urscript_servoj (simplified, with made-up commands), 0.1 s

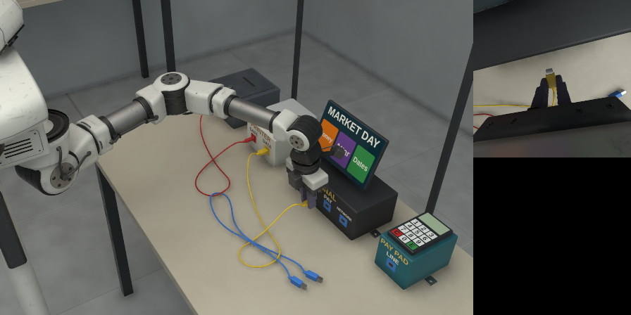R joints -19 94 90 87 93 87 113, 793 -238 76, 15 0 -99, -1 -100 0, 16. Torso joints 603. Base. Camera 104 -1010 1006, 41 67 -61, 85 -53 0
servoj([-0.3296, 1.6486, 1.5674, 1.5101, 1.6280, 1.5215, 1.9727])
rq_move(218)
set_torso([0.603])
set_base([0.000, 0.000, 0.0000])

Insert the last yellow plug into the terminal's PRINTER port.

servoj([-0.3878, 1.6302, 1.5845, 1.5216, 1.6400, 1.4994, 2.0187])
rq_move(254)
